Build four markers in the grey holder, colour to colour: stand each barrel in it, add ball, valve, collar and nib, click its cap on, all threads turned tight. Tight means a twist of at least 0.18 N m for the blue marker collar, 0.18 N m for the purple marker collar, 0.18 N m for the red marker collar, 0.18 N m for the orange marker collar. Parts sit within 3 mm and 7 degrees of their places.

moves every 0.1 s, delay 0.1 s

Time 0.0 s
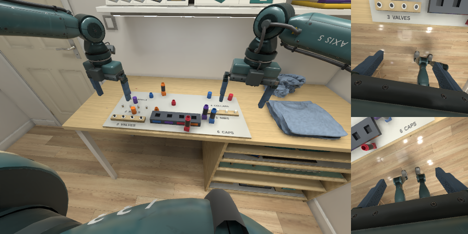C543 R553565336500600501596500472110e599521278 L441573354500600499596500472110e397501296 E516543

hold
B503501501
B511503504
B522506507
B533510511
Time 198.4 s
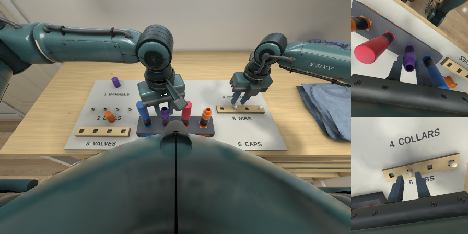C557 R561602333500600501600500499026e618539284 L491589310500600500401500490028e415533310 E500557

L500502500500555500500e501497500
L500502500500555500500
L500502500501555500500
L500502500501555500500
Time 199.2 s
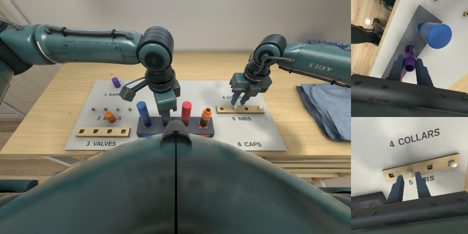C557 R561603333500600501600500499026e618540284 L491590310500600500481500598028e416534310 E500557

hold
hold
L500502500500499500516
L500502500500497500500
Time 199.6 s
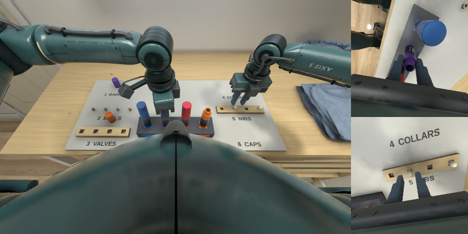C557 R561603333500600501600500499026e618540284 L491590310500600500483500599030e415534309 E500557

L500501500500492500500
L500499500500485500500
L500499500500469500500e500496501
L500500500500454500500
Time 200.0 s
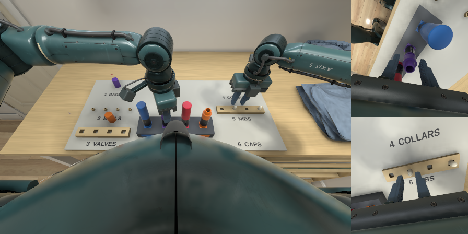C557 R561603333500600501600500499026e618540284 L491590310500600500458500591044e415533309 E500557

L500500500500447500500
L500500500499446500500
L500500500499446500500
L500500500500446500500e500497501
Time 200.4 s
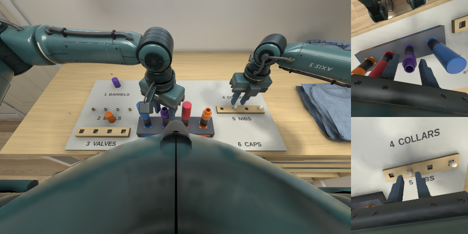C557 R561602333500600501600500499026e618540284 L491590310500600500406500534044e416534309 E500557

L500500500500445500500
L500499500500445500500
L500500500500446499500
L500500500500446499500
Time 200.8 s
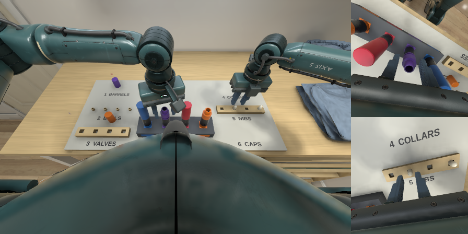C557 R561602333500600501600500499026e618540284 L491590310500600500410500456044e415534309 E500557

L500500500499445500500
L500500500499445500500e501497501
L500500500499446500500
L500499500500446500500
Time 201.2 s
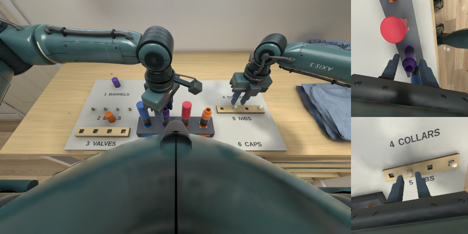C557 R561602333500600501600500499026e618539284 L491590310500600500470500405044e416533309 E500557

L500499500500446500500
L500500500499446499500
L500500500499445499500
L500500500500445500500
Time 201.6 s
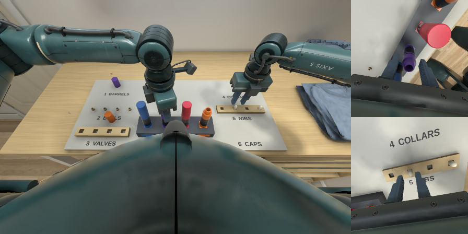C557 R561602333500600501600500499026e618539284 L491589310500600500548500412044e415534309 E500557

L500500500500446500500e500499500
L500500500499446499500
L500500500499446499500
L500501500499445500500e500501500
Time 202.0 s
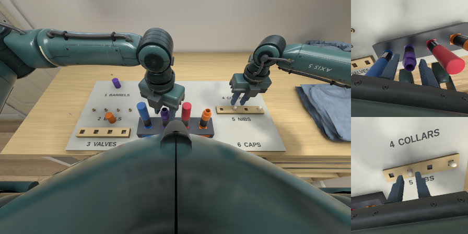C557 R561603333500600501600500499026e618540284 L491591310500600500596500473044e415536309 E500557

Re500503500 L501500500500445500500
L500500500500446500500e500500500
Re500502500 L500499500500446500500
L500499501500445500500e499499500
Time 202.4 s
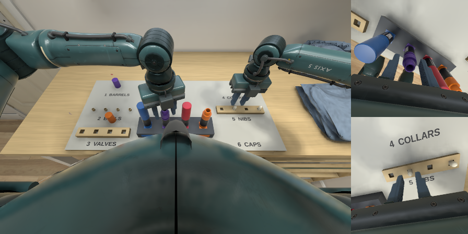C557 R561603333500600501600500499026e618540284 L491591310500600500586500551044e416536309 E500557

Re500503500 L500501500499446499500
L500499500499449499460e500497500
L500501499499466500460
L500499500500484500461
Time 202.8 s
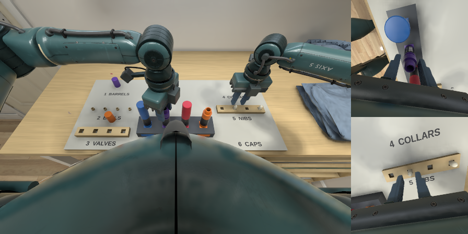C557 R561602333500600501600500499026e618540283 L491589310500600500534500594030e416534309 E500557

hold
hold
hold
L500500500500523500500
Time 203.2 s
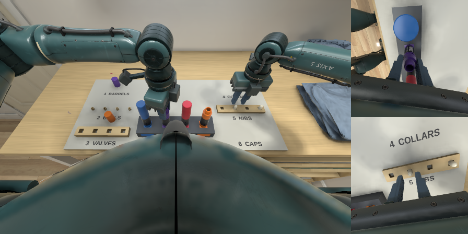C557 R561602333500600501600500499026e618540284 L491589310500600500530500595028e415534309 E500557

L500500500501546500500
L500500500501555501500
L500500500501556501500
L500500501500556500500e500497500
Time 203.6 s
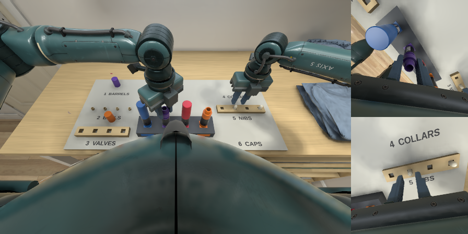C557 R561602333500600501600500499026e618540284 L491589310500600500587500550028e416535310 E500557

L500500501500556500500
L500500500501556500500
L500500500501556500500
L500500500501556500500
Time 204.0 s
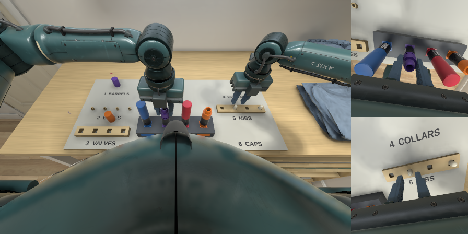C557 R561601333500600501600500499026e618540284 L491589310500600500595500470028e415534309 E500557

L500500500501556500500e500497500
L501500500501556500500
L501500501501556500500
L500500501501556500500
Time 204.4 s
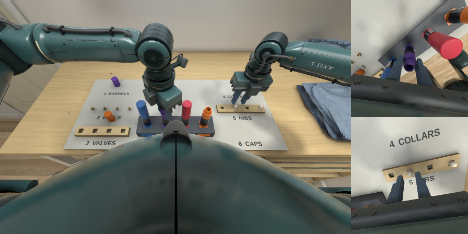C557 R561601333500600501600500499026e618539284 L491589310500600500543500410028e416534309 E500557

L500500500501556500500
L500500500501556501500e501496501
L500500500501556501500
L500500501501556500500
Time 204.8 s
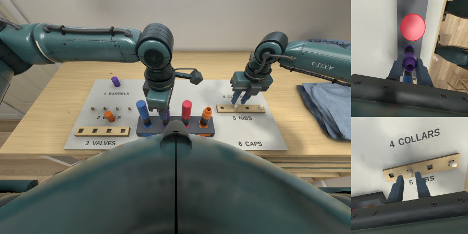C557 R561601333500600501600500499026e618539284 L491589310500600500462499407028e416533310 E500557

L500500501501556500500
L500500501501556500500
L501500500501557500500e500496501
L501500500501556500500
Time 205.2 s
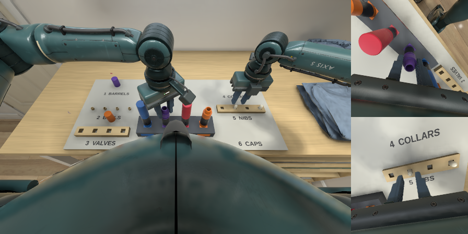C557 R561601333500600501600500499026e618539284 L491589310499600500406499466028e416533310 E500557

L500500500501556500500
L500500500500556499500
L500500500500556499500
L501500500501556500500
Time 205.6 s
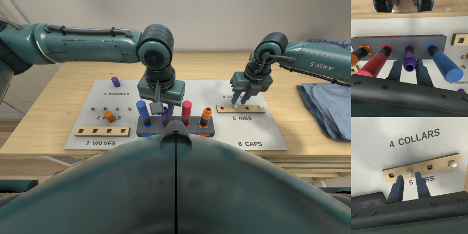C557 R561602333500600501600500499026e618540284 L491589310500600500411500546028e416534309 E500557

L501500500501556500500e500497501
L500500500500556500500
L500500500500553500500
L500500500500533500500
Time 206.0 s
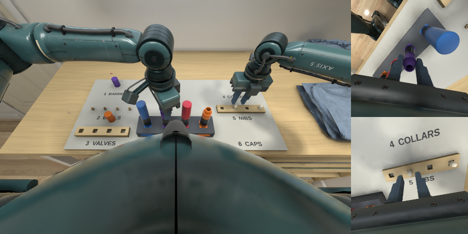C557 R561602333500600501600500499026e618540284 L491589310500600500472500596028e416533310 E500557

L500500500500512500500
hold
hold
L500500500500499500516
L500500500500497500500
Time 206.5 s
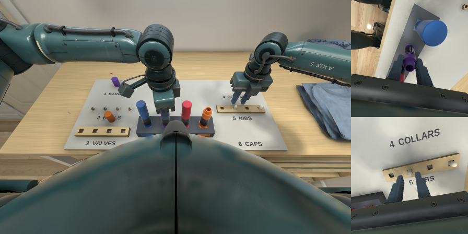C557 R561602333500600501600500499026e618540284 L491589310500600500482500598028e416533310 E500557

L500500500500492500500
L500500500500485500500
L500500500500470500500
L500500500500455500500e500498501
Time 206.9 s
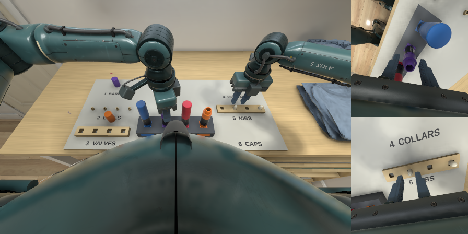C557 R561602333500600501600500499026e618540284 L491589310500600500465500594044e416534310 E500557

L500500500500447500500
L500500500500446500500
L500500500500446499500
L500500500500446499500e499498500
